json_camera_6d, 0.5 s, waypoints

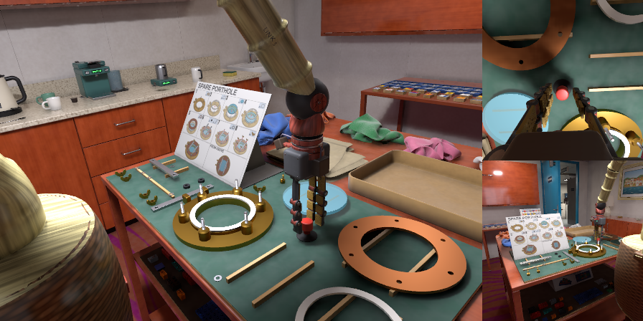R 149 134 743, 8 91 40, -79 30 -54, 45. Base. Camera 487, -8 -91 -40
{"arm": {"position": [0.149, 0.134, 0.743], "rotation": [0.608, 0.273, -0.746, -0.790, 0.298, -0.535], "gripper": 0.045}, "base": [0.000, 0.000, 0.000]}

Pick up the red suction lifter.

{"arm": {"position": [0.149, 0.138, 0.745], "rotation": [0.608, 0.271, -0.746, -0.790, 0.305, -0.532], "gripper": 0.000}, "base": [0.000, 0.000, 0.000]}
